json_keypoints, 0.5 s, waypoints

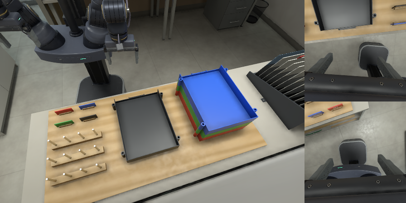R 371 -68 298, 0 0 -100, 0 -100 0, 110. L 423 341 231, 0 0 -100, 0 -100 0, 110. Base. Camera 965 414 749, -52 7 -85, 8 100 3
{"right": {"points": [371.0, -68.3, 418.4, 370.9, -3.4, 298.4, 370.9, -133.4, 298.4]}, "left": {"points": [423.3, 341.5, 351.4, 423.2, 276.4, 231.4, 423.2, 406.4, 231.3]}, "base": [0.0, 0.0, 0.000]}

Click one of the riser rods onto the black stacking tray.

{"right": {"points": [371.0, -68.3, 438.4, 370.9, -3.4, 318.4, 370.9, -133.4, 318.4]}, "left": {"points": [423.3, 341.5, 371.4, 423.2, 276.4, 251.4, 423.2, 406.4, 251.3]}}
